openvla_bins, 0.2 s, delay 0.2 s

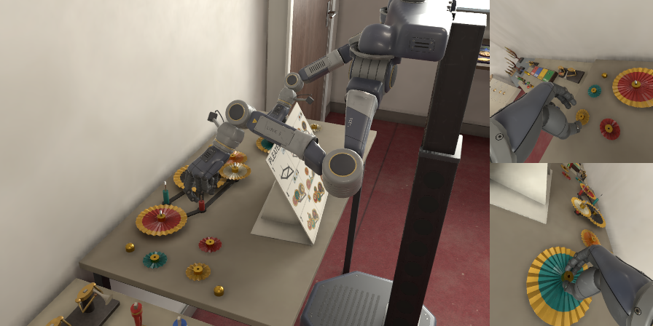R 127 -92 1960, 0 86 50, -68 37 -63, 17, tips 15 30 124, 24 62 125, 6 61 125, -10 41 58, -21 40 53. L -112 81 1312, -1 86 50, 83 -28 49, 34, tips 15 -22 125, 24 -71 125, 7 -71 125, -10 -40 66, -21 -39 60. Base. Camera 1735, 0 -86 -50

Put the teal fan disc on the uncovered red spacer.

121 100 110 127 125 127 6 128 129 128 128 127 128 128 127 128 127 129 128 128 128 128 128 128 128 128 128 128 90 128 128 128 128 128 128 128 128 128 128 128 128 128 128 128 128 128 128
